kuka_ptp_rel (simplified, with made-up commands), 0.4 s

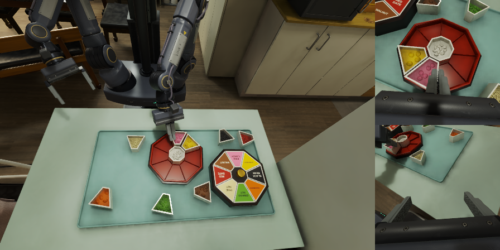R joints 9 -25 -8 130 25 46 111, 340 -231 911, 58 45 -68, 56 -82 -7, 110. L joints -54 24 -34 112 -49 36 73, 498 134 842, 56 18 -81, 30 -95 0, 2. Torso joints 320. Base. Camera 841 103 1479, -53 13 -84, 7 99 10

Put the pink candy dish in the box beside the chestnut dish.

L: PTP_REL {A1 0.08, A2 1.17, A3 -0.72, A4 0.81, A5 -0.75, A6 -1.92, A7 1.29}
L: GRIP(13.6)
